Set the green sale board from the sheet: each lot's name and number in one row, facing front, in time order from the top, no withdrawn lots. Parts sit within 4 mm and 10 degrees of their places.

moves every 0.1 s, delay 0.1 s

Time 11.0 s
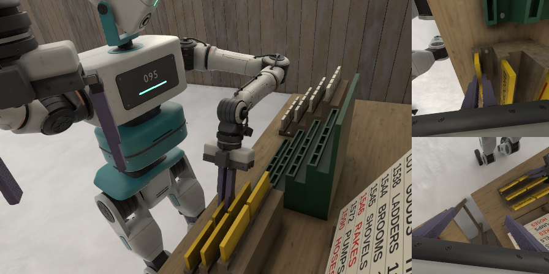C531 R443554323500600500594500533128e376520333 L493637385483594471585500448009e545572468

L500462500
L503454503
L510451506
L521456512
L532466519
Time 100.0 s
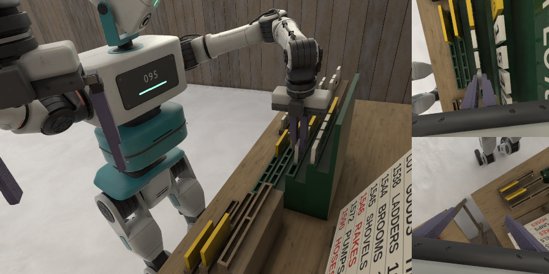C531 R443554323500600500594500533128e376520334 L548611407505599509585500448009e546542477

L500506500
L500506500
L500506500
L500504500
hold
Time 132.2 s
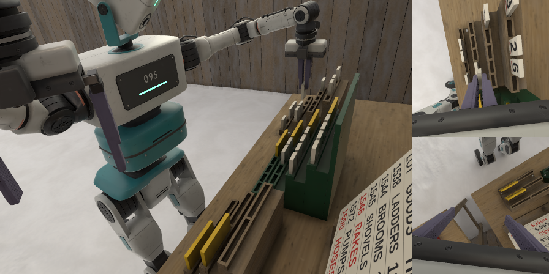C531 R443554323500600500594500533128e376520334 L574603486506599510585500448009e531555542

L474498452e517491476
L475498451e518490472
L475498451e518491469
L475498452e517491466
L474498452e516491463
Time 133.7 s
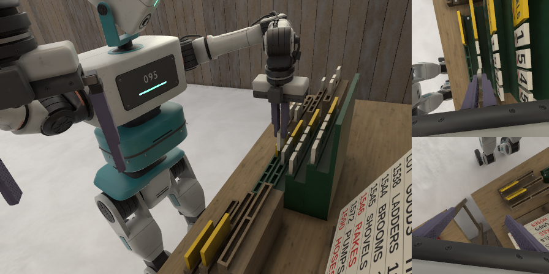C531 R443555323500600500594500533128e376520334 L537608415505599510585500448009e548548482

L499533499
L500523501e501508502
L500513501
hold
hold
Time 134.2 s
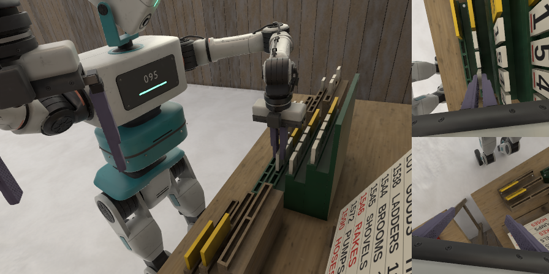C531 R443554323500600500594500533128e376520334 L537621414505599509585500448009e549552482

hold
L501500499
L501502499
L500504500
L500505500
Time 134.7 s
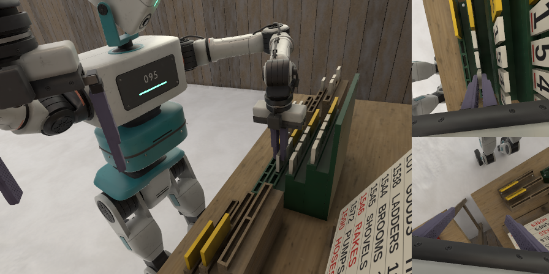C531 R443554323500600500594500533128e376520334 L537622414505599509585500448009e549553482

L500505500
L500505500
L500506500
L500506500
L500506500
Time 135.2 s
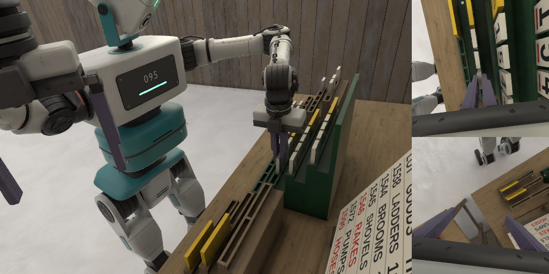C531 R443554323500600500594500533128e376520334 L537626414505599509585500448009e549554482

L500504500
hold
hold
L500500500500500500515
hold
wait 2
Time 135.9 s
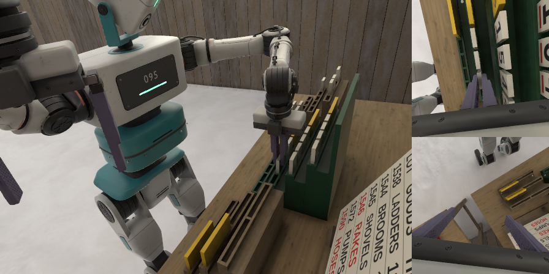C531 R443554323500600500594500533128e376520334 L537626414505599509585500448021e549555482

hold
hold
L500498500
L500492500
L501483501
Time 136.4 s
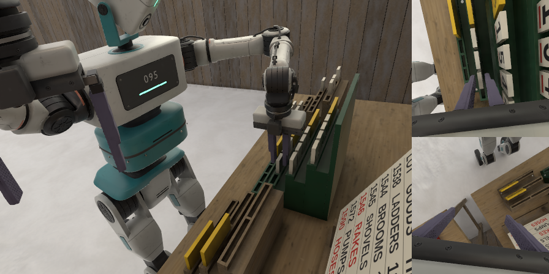C531 R443554323500600500594500533128e376520334 L537624414505599509585500448024e549554482

L505472506
L511464513
L520465523e500483524
L527471532
L531479537
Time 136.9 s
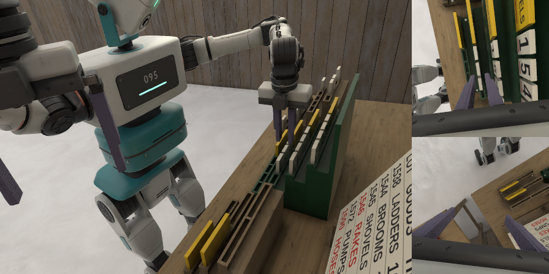C531 R443555323500600500594500533128e376520334 L547607426505599509585500448024e549547493

L533484538
L534487539
L535488540
L535488540e493499532
L534488539e492497529
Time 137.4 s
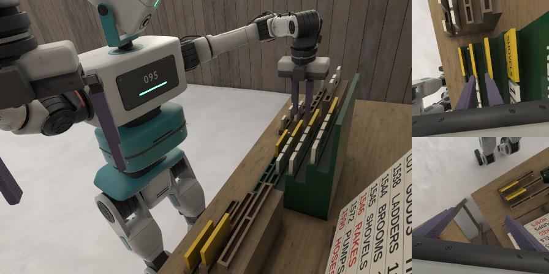C531 R443554323500600500594500533128e376520334 L564600446505600509585500448024e546547512

L534488539
L534488540
L535488540
L534488539
L534488539
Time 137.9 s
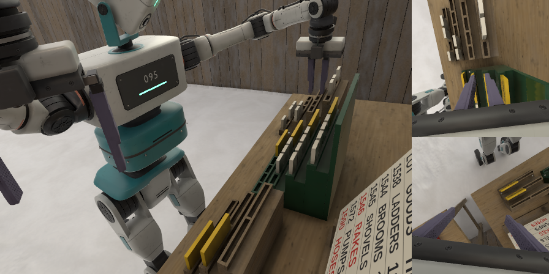C531 R443554323500600500594500533128e376520334 L582594468505600509585500448024e542548524

L534488539
L535489540
L535492539e498496503
L533499538e498495502
L530509534
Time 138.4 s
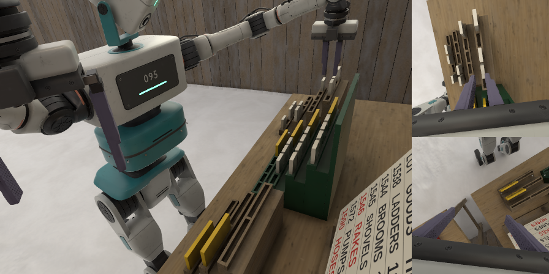C531 R443555323500600500594500533128e376520334 L600589489504600508585501448024e540547527

L521521523
L512528512
L505525505
L501516501
L500507499
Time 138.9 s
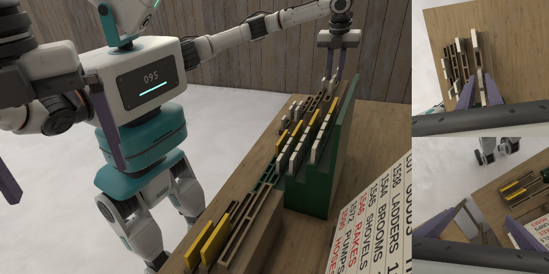C531 R443554323500600500594500533128e376520334 L606601497505599509585500448024e540550528

hold
hold
L500500500500500500476
hold
hold
hold
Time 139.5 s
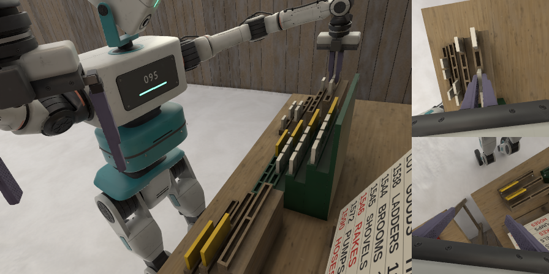C531 R443554323500600500594500533128e376520334 L606601497505599509585500448009e540550528

L500499500
L500492500
L501482500
L500468499
L499458499
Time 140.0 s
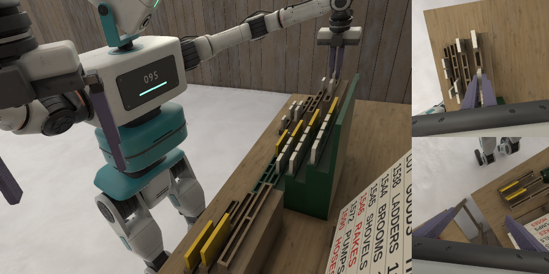C531 R443554323500600500594500533128e376520334 L606593496505599509585500448009e541548527

L498454498
L495457494e502480487
L486471483e499482494
L477487472e496487501
L470501465
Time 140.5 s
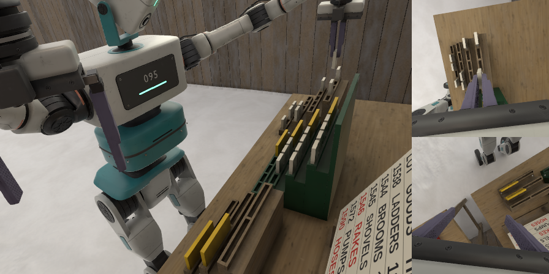C531 R443555323500600500594500533128e376520334 L601575489506599510585500448009e541539522

L467509461
L466513459
L465513458
L465513458e503500492
L465513458e504497488
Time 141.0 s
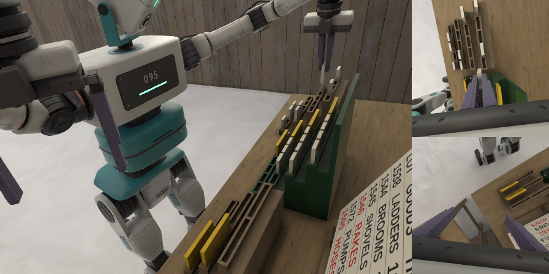C531 R443554323500600500594500533128e376520334 L582581467506599510585500448009e542541521

L465513458
L465513459
L466513458
L466512458
L465513459e505495472
